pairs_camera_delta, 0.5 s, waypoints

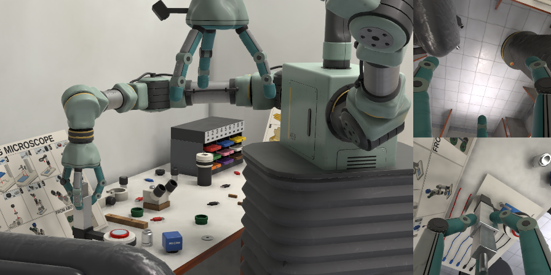R -302 154 1585, -3 98 22, 87 14 -48, 28, tips 0 -18 145, 20 11 145, -22 11 146. L 15 -77 1001, -1 98 21, -25 -20 95, 142, tips 0 82 147, 71 -41 147, -71 -41 147. Base. Camera 638, 2 -98 -21

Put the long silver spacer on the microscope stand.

R: position x=+0 y=+0 z=+1 rotation rx=+0.1 ry=+0.1 rz=-0.1 grip=+5 thumb thumb_x=+0 thumb_y=-3 thumb_z=+0 index index_x=+3 index_y=+2 index_z=+1 middle middle_x=-3 middle_y=+1 middle_z=+0 | L: position x=+0 y=-1 z=+0 | base forward=+0 left=+0 turn_left=+0.0
